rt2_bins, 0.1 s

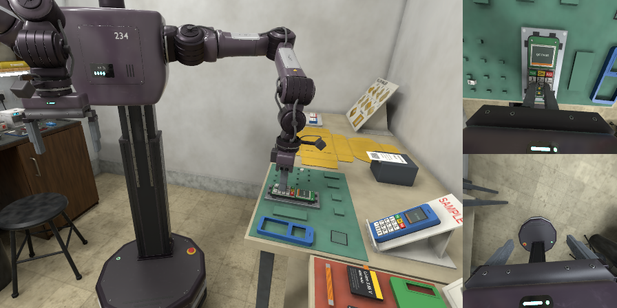R 370 -61 1058, 0 0 -100, 0 -100 0, 110. L 330 489 892, 0 0 -100, 90 -45 0, 16. Base. Camera 947 222 1276, -90 15 -40, 16 99 2

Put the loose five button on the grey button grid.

0 128 128 128 128 128 128 0 128 128 128 128 128 128 228 128 128 128
